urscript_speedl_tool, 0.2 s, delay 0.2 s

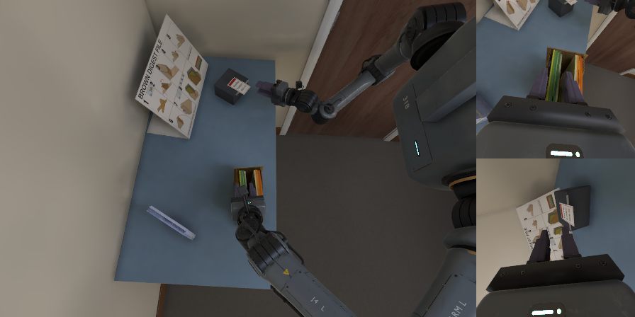R 113 864 671, -79 31 53, 25 95 -17, 26. L 40 787 215, -6 65 76, 100 0 8, 33. Base. Camera 1828, 2 93 38, 100 -2 0

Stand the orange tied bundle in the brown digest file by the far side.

speedl(in_tool([0.000, 0.000, 0.000, 0.00, 0.00, 0.00]), a=5) # right
rq_move(185) # right
speedl(in_tool([0.004, 0.000, -0.003, 0.00, 0.00, 0.00]), a=5) # left
rq_move(255) # left
set_base([0.000, 0.000, 0.00])
